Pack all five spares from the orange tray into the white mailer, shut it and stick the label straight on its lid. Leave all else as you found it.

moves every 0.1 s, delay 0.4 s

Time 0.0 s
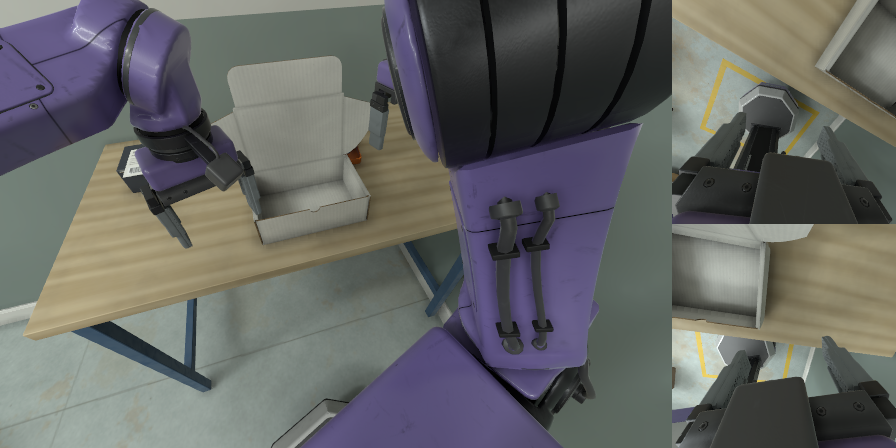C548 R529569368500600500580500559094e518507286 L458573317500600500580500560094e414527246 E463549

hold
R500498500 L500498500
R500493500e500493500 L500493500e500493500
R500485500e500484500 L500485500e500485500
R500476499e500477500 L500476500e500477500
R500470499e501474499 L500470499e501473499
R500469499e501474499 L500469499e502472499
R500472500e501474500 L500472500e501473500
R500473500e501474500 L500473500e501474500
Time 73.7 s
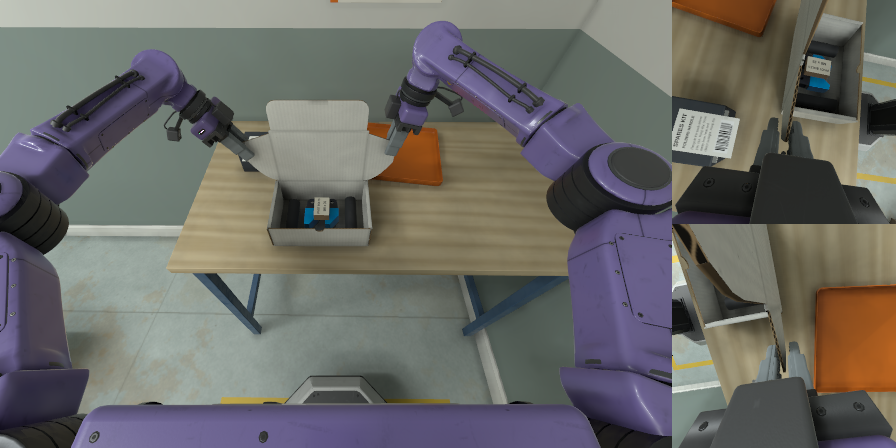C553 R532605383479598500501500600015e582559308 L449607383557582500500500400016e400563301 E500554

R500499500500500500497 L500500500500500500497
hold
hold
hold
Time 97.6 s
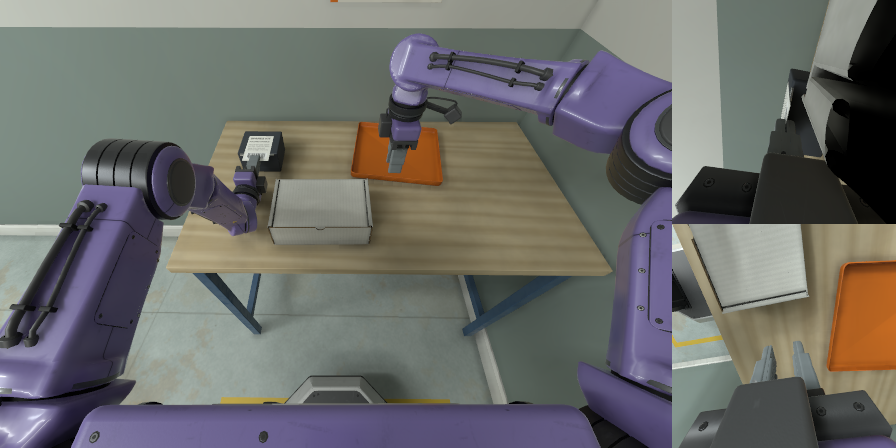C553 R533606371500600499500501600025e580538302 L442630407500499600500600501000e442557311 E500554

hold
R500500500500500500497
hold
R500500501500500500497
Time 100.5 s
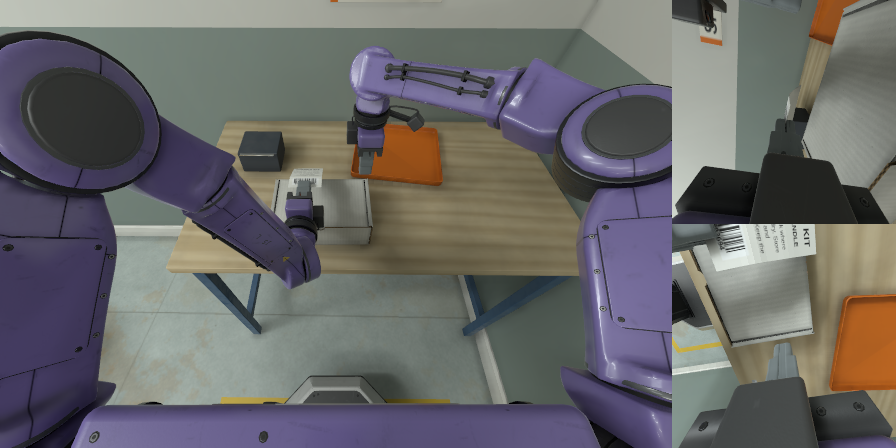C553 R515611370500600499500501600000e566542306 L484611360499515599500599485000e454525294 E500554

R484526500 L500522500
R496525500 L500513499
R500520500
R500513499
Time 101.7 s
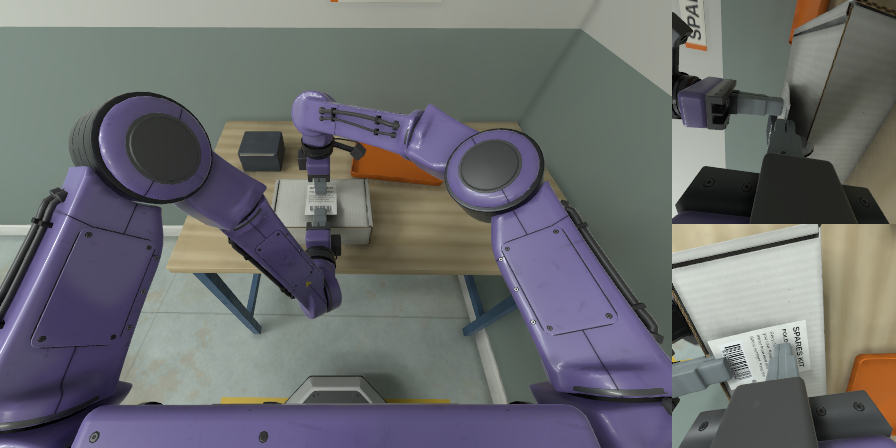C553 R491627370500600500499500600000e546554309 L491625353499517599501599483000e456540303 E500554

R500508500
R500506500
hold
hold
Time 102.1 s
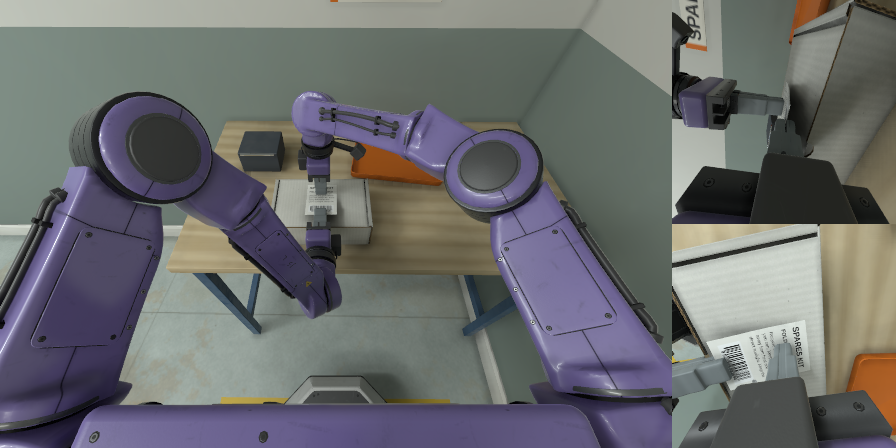C553 R491628370500600500499500600000e545555309 L491625353499517599501599483000e456540303 E500554

hold
L500499500500500500514
L500498498
L500497490
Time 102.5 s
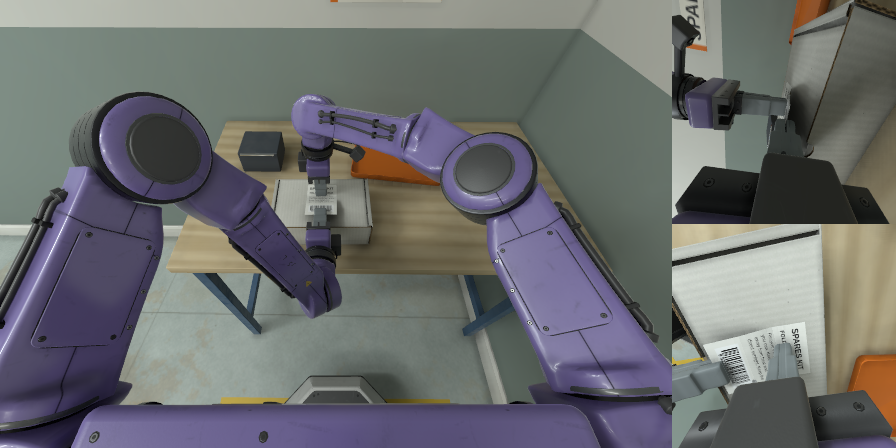C553 R491629370500600501499499600000e545556309 L491625353499517599500599483000e456540303 E500554

L500496481
L500490471
R500502499 L500482467e500486493
R500496498 L500479471
R500490495 L500481480
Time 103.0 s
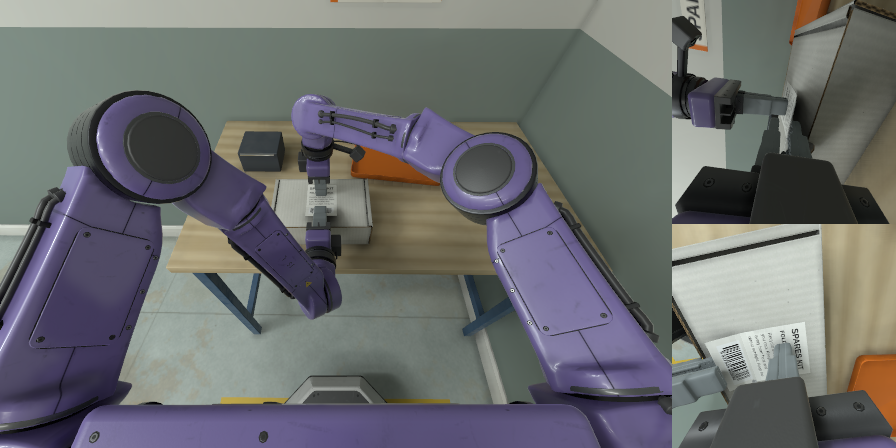C553 R491629370500600501499499600000e545556309 L491624352499517599500599483014e456539303 E500554

R500488484 L500488489
R501491471
R501497465
R501501468 L500499500
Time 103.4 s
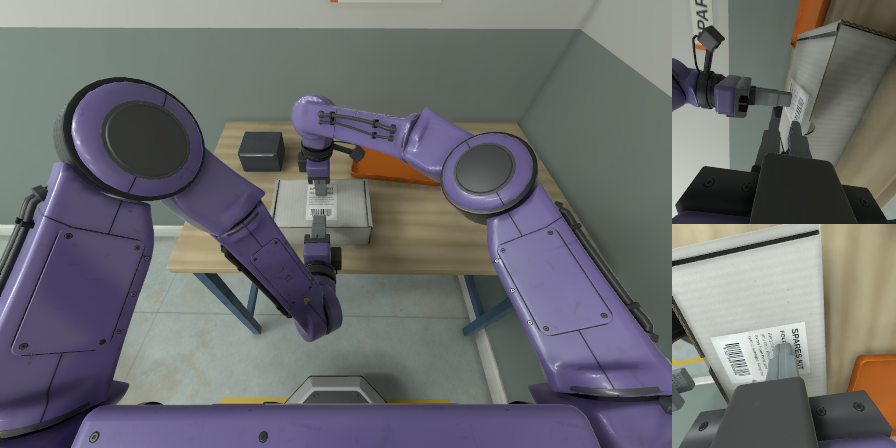C553 R491629370500600500499500600000e546554309 L491619340499517598500598483014e456534300 E500554

R500506478499500500500
R500509488
R500508495 L500500500
hold
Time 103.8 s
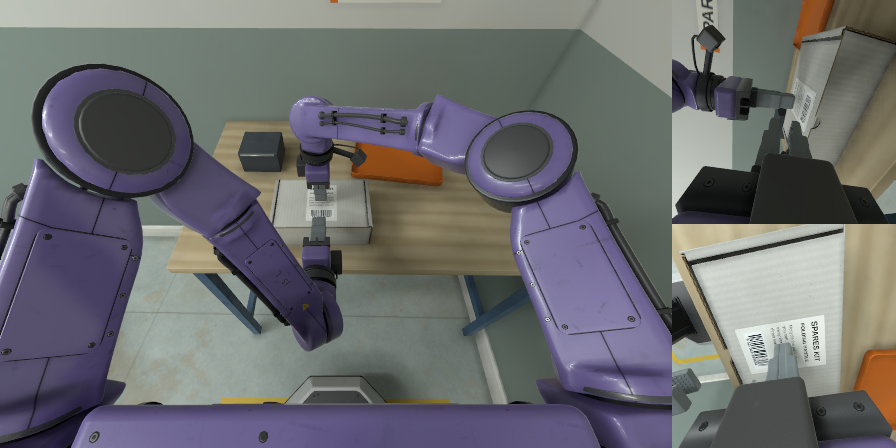C553 R491626361500600501499499600000e551545307 L491616338499517599500599483014e455533300 E500554

hold
hold
hold
R500501500
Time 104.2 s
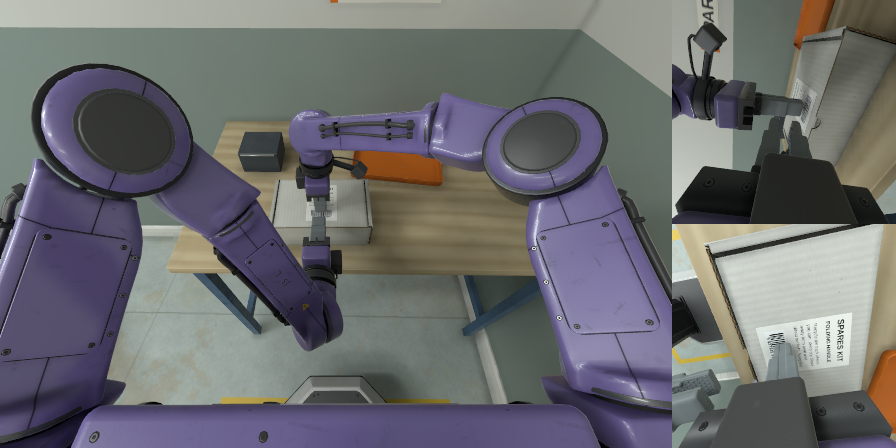C553 R491628356500600500499500600000e552545307 L491616338499517599501599483014e456533299 E500554

R500503500
R500505500
R500505500
hold
hold
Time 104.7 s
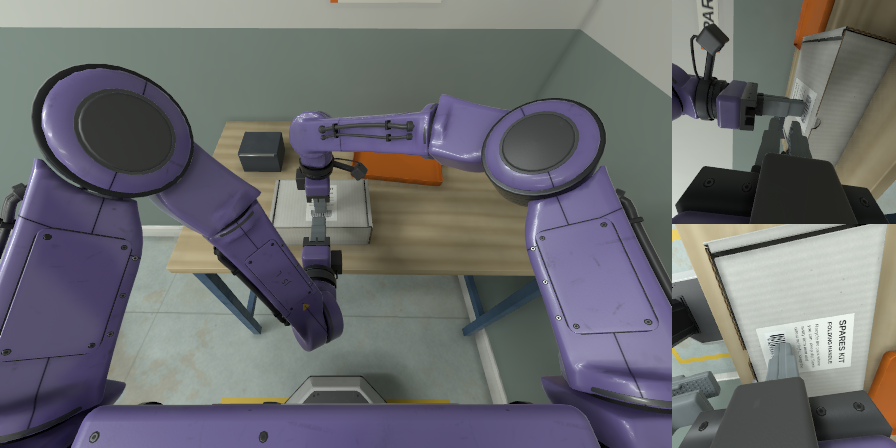C553 R491629356500600500499500600000e552545307 L491616338499517599501599483014e456533299 E500554

R500503500499500500500
hold
hold
hold
R500493501500500500518
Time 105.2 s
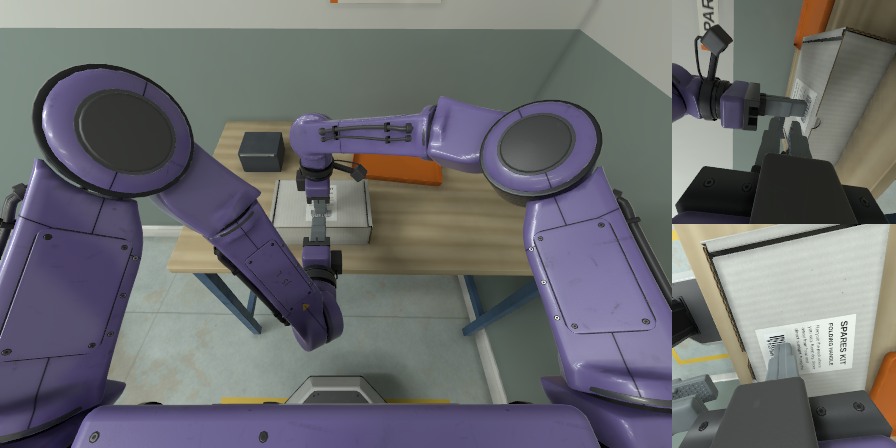C553 R491630356500600500499500600000e552545307 L491616339499517599500599483014e456533300 E500554

R501485501
R506470501
R513460499
R525455499
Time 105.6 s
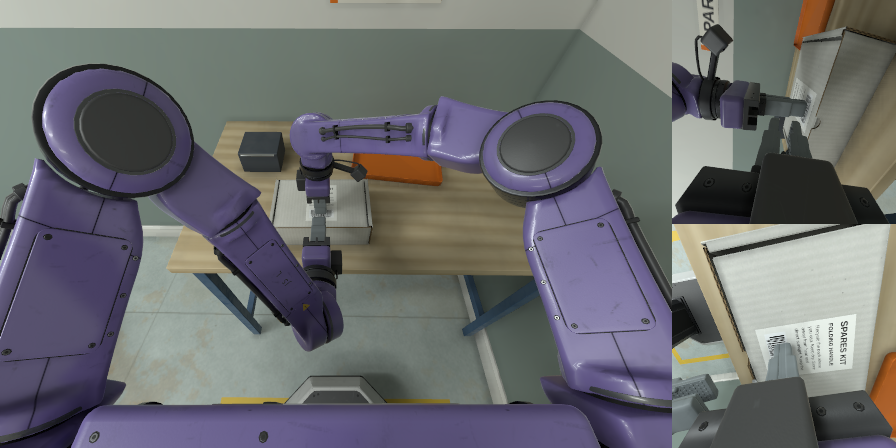C553 R491629356500600500499500600000e552545307 L491616338499517599500599483014e456533300 E500554

R536457499
R541462500e536479489
R539467500e534484489
R530475500
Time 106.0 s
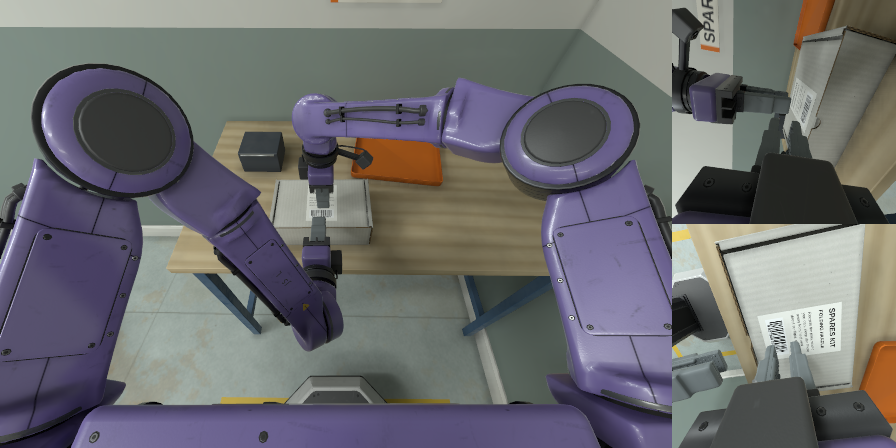C553 R493619356500600500499500600018e554541305 L491616338499517599501599483014e456533299 E500554

R522483500
R512491500
R505496500
hold
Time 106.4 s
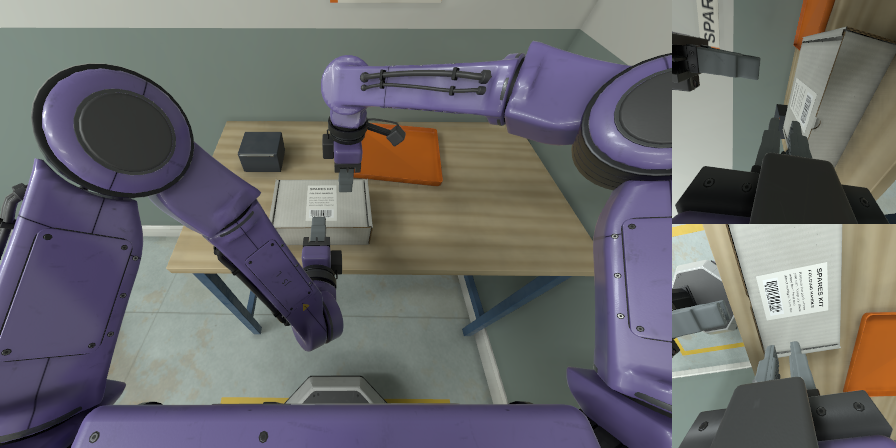C553 R508605356500600500499500600018e568532300 L491616338499517599500599483014e455533299 E500554

hold
hold
hold
hold
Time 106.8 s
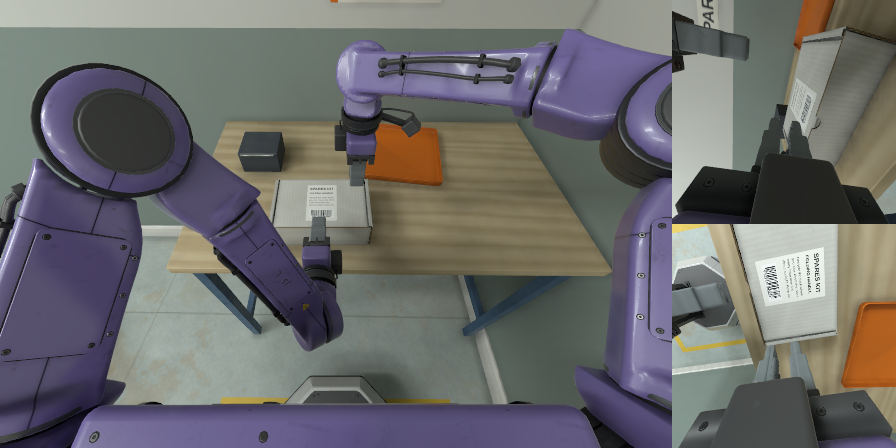C553 R511603356500600500499500600018e570531299 L491616338499517599500599483014e455533299 E500554

hold
hold
hold
hold
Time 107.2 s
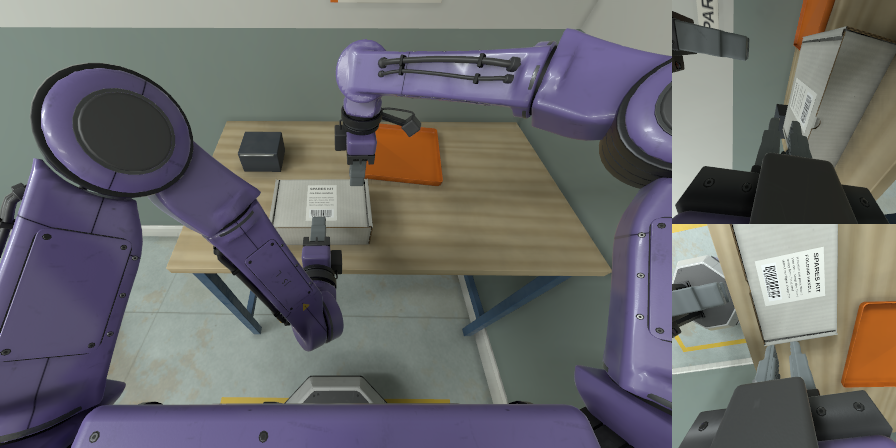C553 R511603356500600500499500600018e570531299 L491616338499517599501599483014e455533299 E500554

hold
hold
hold
hold
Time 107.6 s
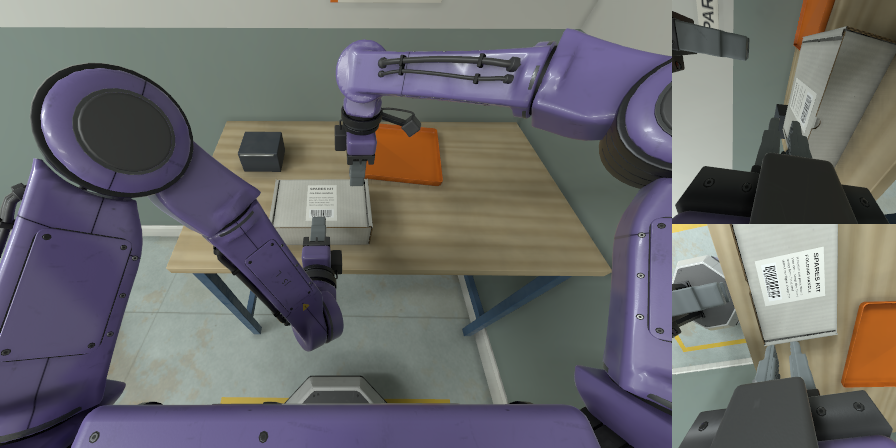C553 R511603356500600500499500600018e570531299 L491616338499517599501599483014e455533299 E500554

done
